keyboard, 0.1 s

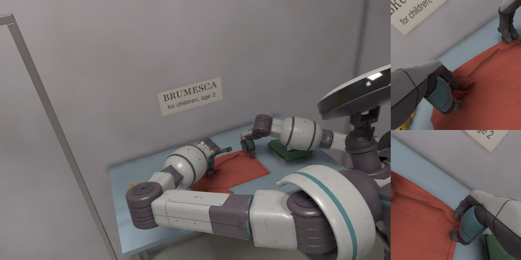R 149 998 1325, 0 100 1, -32 0 95, 35, tips 22 30 153, 30 86 155, 6 85 155. L -73 999 1200, -1 100 -1, 33 0 -94, 35, tips 22 -30 153, 30 -85 155, 6 -86 155. Base. Camera 1030, -7 53 85, 99 13 0

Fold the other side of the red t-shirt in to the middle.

R> d1 s3 L> d2 s3
